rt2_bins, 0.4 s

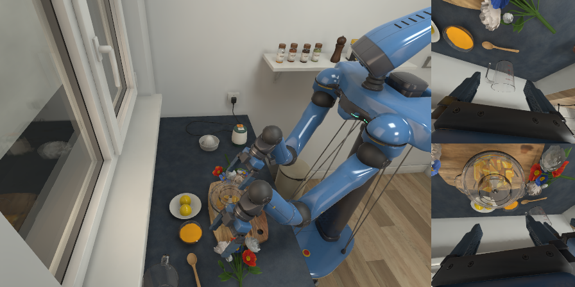R 594 174 257, 57 16 -81, -26 96 0, 94. L 689 413 218, 54 17 -82, -26 96 3, 94. Camera 780 856 989, -11 -77 -62, -99 11 3

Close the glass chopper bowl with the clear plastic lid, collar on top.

1 128 128 128 128 128 128 0 128 128 128 128 128 128 0
